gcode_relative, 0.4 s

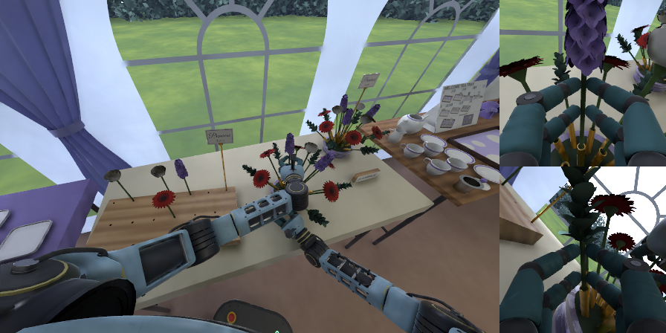R 497 7 102, 60 77 20, 41 -52 75, 4, tips 19 -10 131, 19 10 131, -19 11 131, -19 -9 131. L 652 -20 193, 95 14 -28, 18 -98 13, 4, tips 19 11 131, 19 -9 131, -19 -10 131, -19 10 131. Base. Camera 131 19 683, 67 17 -72, 24 -97 0

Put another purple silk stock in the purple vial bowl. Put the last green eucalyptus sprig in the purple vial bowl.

T1 G91 G1 X-17.5 Y-21.5 Z-4.2 A1.8 B1.1 C-1.5 S15.3
T1 M100 (thumb) 0.0 -6.6 0.2
T1 M100 (index) 0.0 4.6 0.5
T1 M100 (middle) 0.0 4.8 0.5
T1 M100 (ring) 0.0 -6.4 0.3
T2 G91 G1 X-30.7 Y-4.2 Z7.9 A0.3 B-0.8 C-0.6 S14.3
T2 M100 (thumb) 0.0 4.6 0.3
T2 M100 (index) 0.0 -5.8 0.3
T2 M100 (middle) 0.0 -3.9 0.5
T2 M100 (ring) 0.0 4.6 0.3
